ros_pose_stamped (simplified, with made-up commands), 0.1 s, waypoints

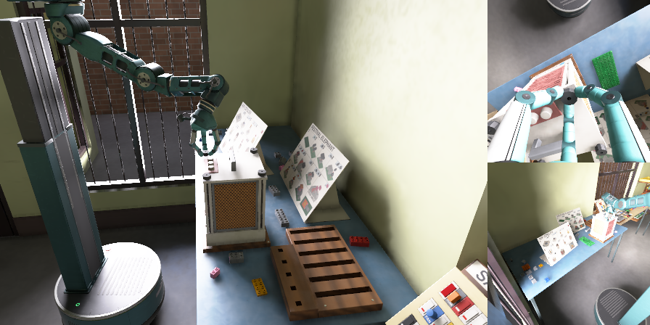R 578 -190 1056, 0 0 -100, 75 67 0, 21, tips 0 -19 152, 17 10 151, -17 10 151. Base. Camera 741 -1306 1565, -2 90 -44, 100 2 -1
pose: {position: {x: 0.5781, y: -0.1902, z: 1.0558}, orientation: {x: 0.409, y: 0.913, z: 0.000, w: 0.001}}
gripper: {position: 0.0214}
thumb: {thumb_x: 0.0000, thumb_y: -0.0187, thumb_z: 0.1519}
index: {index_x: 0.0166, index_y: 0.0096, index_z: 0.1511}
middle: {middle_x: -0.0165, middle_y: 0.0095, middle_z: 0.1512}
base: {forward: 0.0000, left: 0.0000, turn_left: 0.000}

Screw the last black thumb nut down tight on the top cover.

pose: {position: {x: 0.5777, y: -0.1896, z: 1.0566}, orientation: {x: 0.398, y: 0.918, z: 0.000, w: 0.001}}
gripper: {position: 0.0240}
thumb: {thumb_x: 0.0000, thumb_y: -0.0201, thumb_z: 0.1520}
index: {index_x: 0.0178, index_y: 0.0097, index_z: 0.1512}
middle: {middle_x: -0.0181, middle_y: 0.0099, middle_z: 0.1514}
